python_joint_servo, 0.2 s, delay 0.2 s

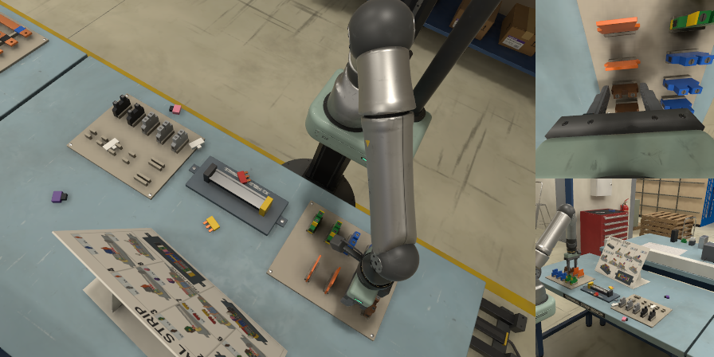R joints 1 39 35 104 -30 47 -41, 505 218 49, -1 0 -100, -100 0 1, 55. Torso joints 478. Base. Camera 816 75 840, -48 -17 -86, -51 85 12
arm.servo_j([0.021, 0.685, 0.612, 1.808, -0.519, 0.821, -0.717])
arm.gripper.move(0.055)
torso.move(0.478)
base.move(0.000, 0.000, 0.000)

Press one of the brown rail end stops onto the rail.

arm.gripper.move(0.001)
